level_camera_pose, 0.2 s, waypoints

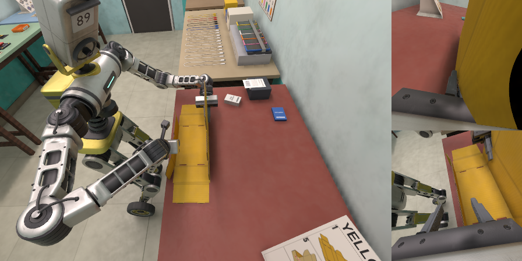R -152 618 453, 3 73 68, 100 -1 -3, 65. L 13 675 627, 0 48 -88, -100 5 3, 3. Base. Camera 731, -5 77 64, 100 7 0
R462655363503573568600499497065 L503669407500548412400505503003 B500500500

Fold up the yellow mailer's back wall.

R454655355502572569600500497065 L503669407499547412400505503000
